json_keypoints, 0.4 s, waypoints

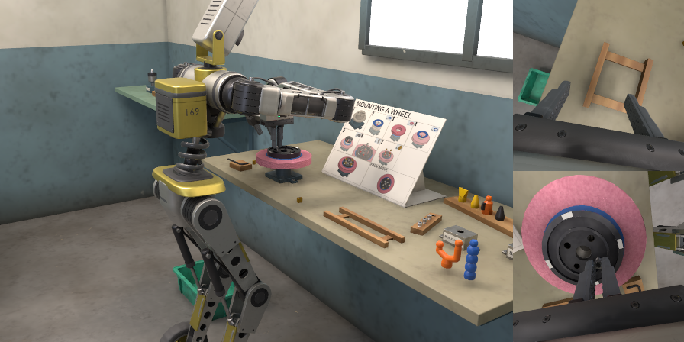R 297 -1 125, 1 0 -100, -100 9 -1, 11. L 417 253 95, 50 5 -87, 9 -100 0, 82. Base. Camera -749 -1562 619, 50 81 -30, 85 -52 0
{"right": {"points": [296.1, -1.1, 244.8, 312.1, -2.7, 124.9, 281.6, -0.1, 124.7]}, "left": {"points": [357.1, 247.3, 198.5, 421.6, 202.4, 94.4, 412.1, 304.3, 94.8]}, "base": [0.0, 0.0, 0.000]}

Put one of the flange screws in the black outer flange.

{"right": {"points": [296.2, -1.4, 241.1, 306.9, -2.5, 121.2, 287.0, -0.8, 121.1]}, "left": {"points": [357.1, 247.3, 198.5, 421.5, 202.3, 94.4, 412.1, 304.2, 94.8]}}
